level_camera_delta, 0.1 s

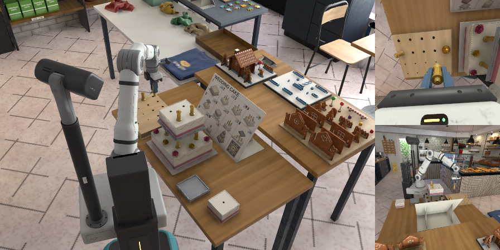R -171 1095 1542, 1 100 1, 55 1 -84, 23. Base. Camera 1330, 0 66 75, 100 -1 0

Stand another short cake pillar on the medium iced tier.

R521469456499500500477 B500500500
